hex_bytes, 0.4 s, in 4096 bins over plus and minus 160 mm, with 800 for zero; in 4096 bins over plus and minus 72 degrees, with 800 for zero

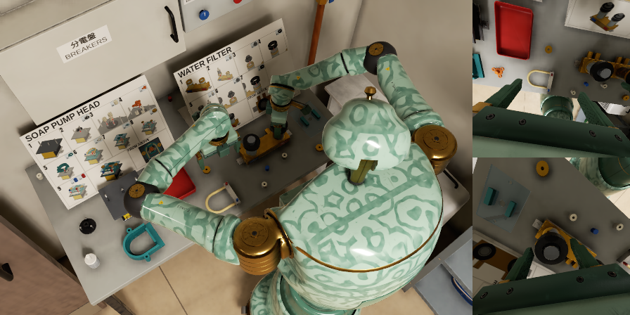R 111 1403 871, 0 100 -2, -16 -2 -99, 72. L -82 1313 703, 0 100 0, 87 0 49, 110. Base. Camera 1502, -2 88 47, 100 2 0

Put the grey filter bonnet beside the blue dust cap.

80480B7FD8087FBD20582800800800800800800000800800800
